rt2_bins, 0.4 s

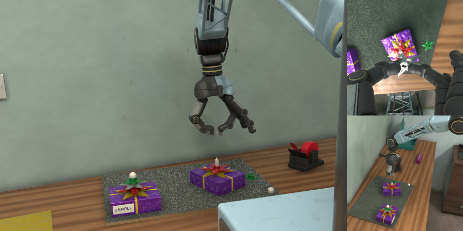R 851 10 178, 1 -6 -100, 1 -100 6, 12, tips 0 -21 158, 30 103 172, 0 15 161, -30 102 172. Camera -253 371 509, 95 -20 -23, -21 -98 -5

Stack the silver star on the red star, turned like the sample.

0 121 131 112 128 127 70 255 128 128 128 128 128 128 128 128 128 128 128 128
